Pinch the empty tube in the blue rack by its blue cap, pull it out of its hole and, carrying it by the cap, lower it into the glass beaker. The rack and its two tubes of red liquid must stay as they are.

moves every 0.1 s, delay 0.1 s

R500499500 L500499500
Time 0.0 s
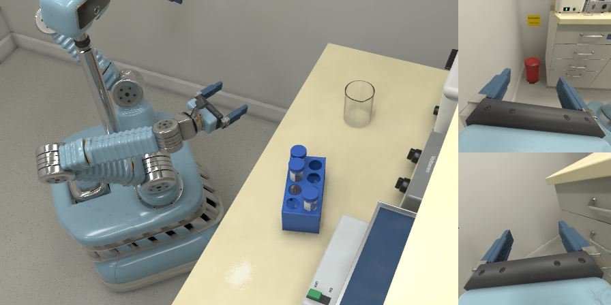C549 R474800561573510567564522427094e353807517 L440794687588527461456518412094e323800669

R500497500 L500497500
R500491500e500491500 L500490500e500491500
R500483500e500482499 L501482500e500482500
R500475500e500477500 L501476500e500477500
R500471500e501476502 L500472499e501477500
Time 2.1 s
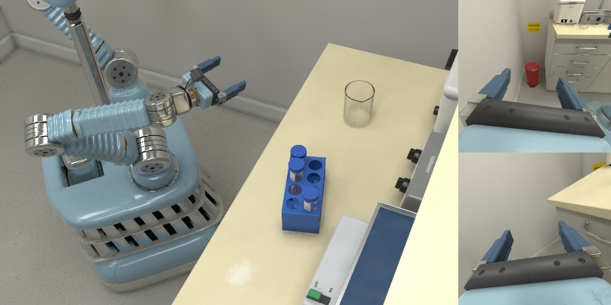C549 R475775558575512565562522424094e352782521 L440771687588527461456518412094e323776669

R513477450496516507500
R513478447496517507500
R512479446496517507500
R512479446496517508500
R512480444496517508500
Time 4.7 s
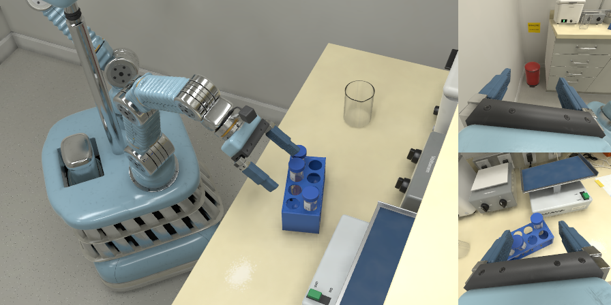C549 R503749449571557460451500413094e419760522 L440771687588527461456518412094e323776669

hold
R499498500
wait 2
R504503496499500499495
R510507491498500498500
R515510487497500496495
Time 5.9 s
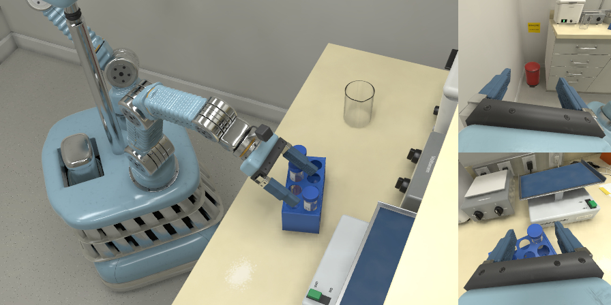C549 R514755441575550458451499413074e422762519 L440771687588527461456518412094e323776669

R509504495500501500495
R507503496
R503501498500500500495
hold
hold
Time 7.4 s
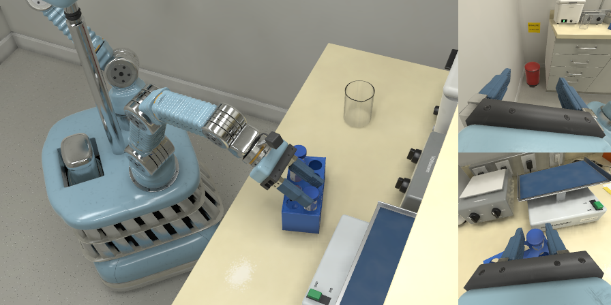C549 R518758439575550457451500413044e425763517 L440771687588527461456518412094e323776669

R499499500499500499495
hold
R499498501500500500495
hold
hold
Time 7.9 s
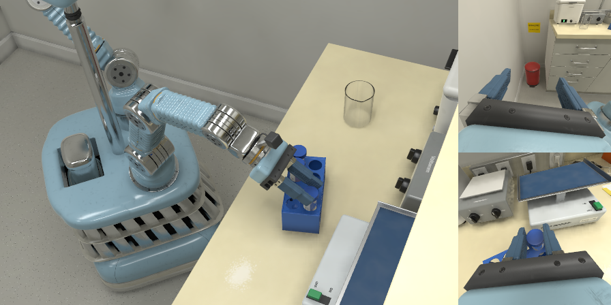C549 R518758439575550457451499413034e425763517 L440771687588527461456518412094e323776669

hold
R498491501499500499500
R497483501498500497500
R495478502497500494500
R494475503496500492500
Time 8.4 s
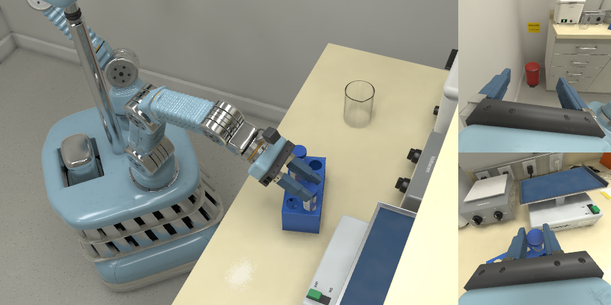C549 R517754440577547456451499413034e425763517 L440771687588527461456518412094e323776669

R491471505495500492500 L499499500
R491468508495500492500
R496469514496498493500
R504471522498496494500
R512476533498494495500
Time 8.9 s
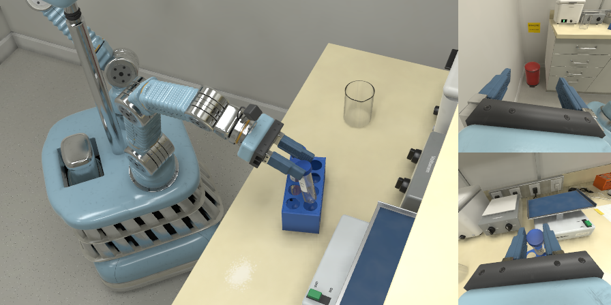C549 R514739444583533455452499412034e419761521 L440771687588527461456518412094e323776668

R517482540498492495500
R520486545498490495500
R521489545498489496500
R521491546499488497500
R521493546499487497500
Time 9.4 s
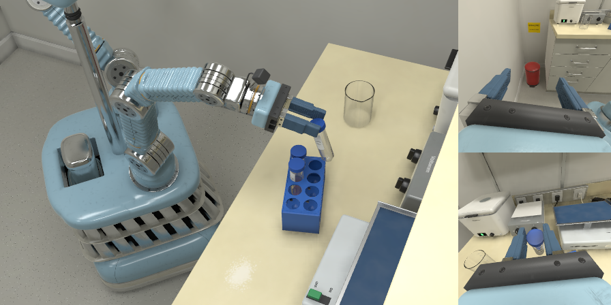C549 R524732466592524468467500406034e416759525 L440771687588527461456518412094e323776668

R521494546499487497500
R522495547500486498500
R522496547500486499500
R521498545500486500500
R521500545500487501500
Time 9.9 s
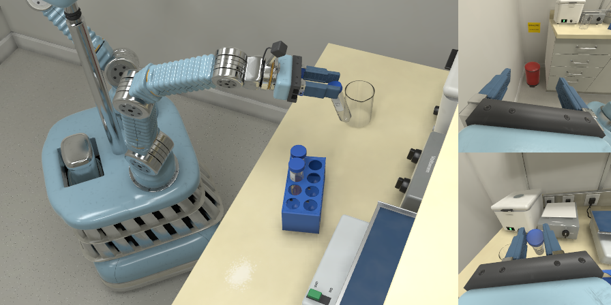C549 R535730489597521489488500401034e417759526 L440771687588527461456518412094e323776668

R521501546500488502500
R519502544500489502500
R517503538500491502500
R514503531501493502500
R509502521500496502500
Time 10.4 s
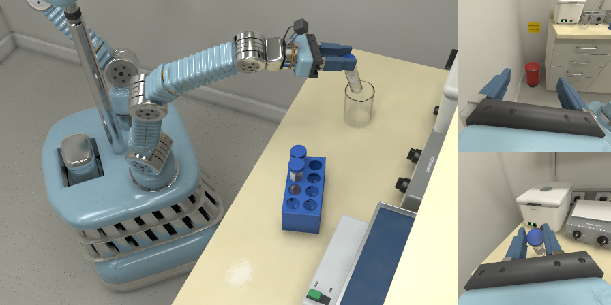C549 R545731512597524509509499400034e424760524 L440771687588527461456518412094e323776668

R504500511500498501500
hold
hold
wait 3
R498498499
hold
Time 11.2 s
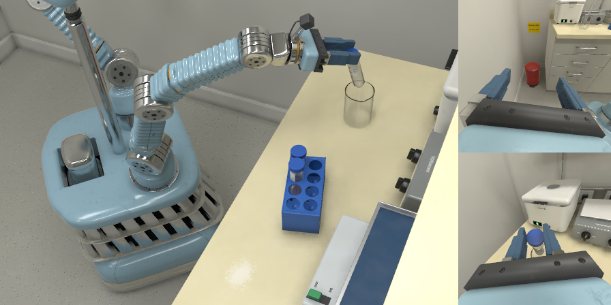C549 R548732518596526513513500401034e427761524 L440771687588527461456518412094e323776668

hold
hold
R502510500500500501500
R505521500500500502500
R507528500500500503500
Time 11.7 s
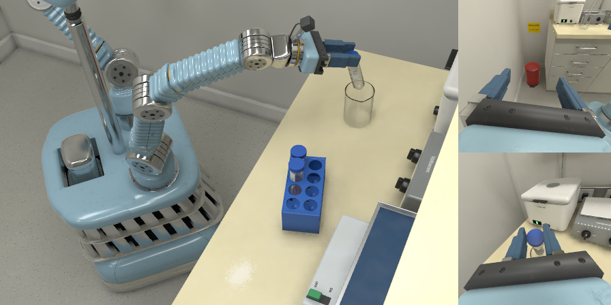C549 R549735517595527512513500401034e426761524 L440771687588527461456518412094e323776668

R506529501499500503500
R504530501499500503500
R501528500500500503500
R499523500500500503500
R497518499
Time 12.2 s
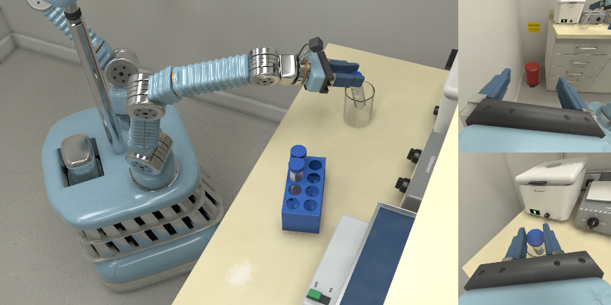C549 R551750518594532512513500401034e423760524 L440771687588527461456518412094e323776668

R497514500500500502500
R497510500
R498504500
hold
hold
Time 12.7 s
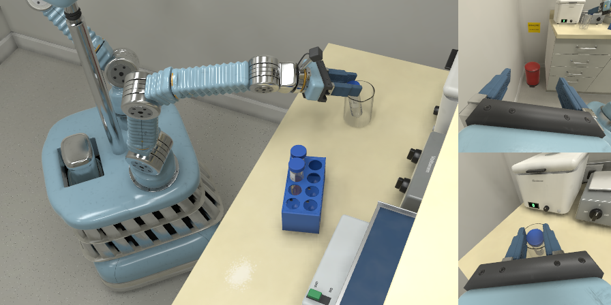C549 R551757518593534512513500401034e420759525 L440771687588527461456518412094e323776668

R499499500500500500526
hold
hold
hold
R498497499
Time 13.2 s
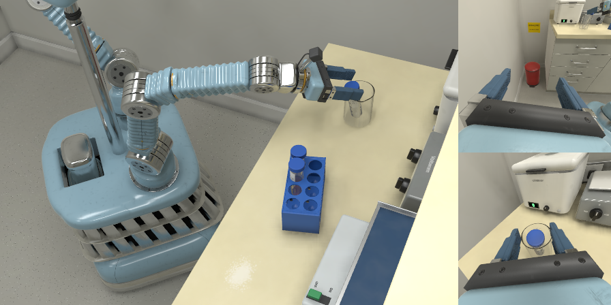C549 R551757518593534512513500401060e420759525 L440771687588527461456518412094e323776668

R492494499
R485489498
R475483497
R468478496499500500534
R464475496
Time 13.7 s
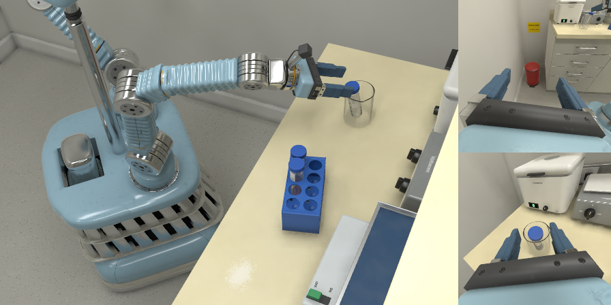C549 R543752517593534512513500401060e416758527 L440771687588527461456518412094e323776669

R464475495
R464475496
R466476496
R472480497
R479485497
